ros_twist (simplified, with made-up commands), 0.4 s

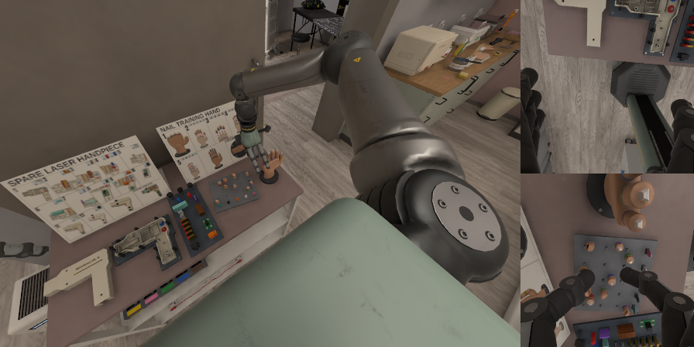R 567 -308 175, -6 0 -100, -100 6 6, 24, tips 0 -22 145, 23 102 130, 0 20 146, -23 102 130. L 428 339 390, 0 0 -100, 0 -100 0, 126, tips 0 76 145, 23 -74 147, 0 -74 147, -23 -74 147. Base. Head -35 53. Camera 117 -42 745, 49 -34 -80, -57 -82 0

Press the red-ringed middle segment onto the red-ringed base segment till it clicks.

right_twist: {linear: {x: 0.064, y: 0.178, z: -0.116}, angular: {x: 0.01, y: 0.05, z: -0.16}}
right_gripper: {position: 0.025}
right_thumb: {thumb_x: 0.000, thumb_y: 0.000, thumb_z: 0.000}
right_index: {index_x: 0.000, index_y: 0.000, index_z: 0.000}
right_middle: {middle_x: 0.000, middle_y: 0.000, middle_z: 0.000}
right_ring: {ring_x: 0.000, ring_y: 0.000, ring_z: 0.000}
left_twist: {linear: {x: -0.001, y: 0.000, z: 0.000}, angular: {x: 0.00, y: 0.00, z: 0.00}}
left_gripper: {position: 0.126}
left_thumb: {thumb_x: 0.000, thumb_y: 0.000, thumb_z: 0.000}
left_index: {index_x: 0.000, index_y: 0.000, index_z: 0.000}
left_middle: {middle_x: 0.000, middle_y: 0.000, middle_z: 0.000}
left_ring: {ring_x: 0.000, ring_y: 0.000, ring_z: 0.000}
cmd_vel: {linear: {x: 0.000, y: 0.000}, angular: {z: 0.000}}
head: {pan: 0.00, tilt: 0.00}
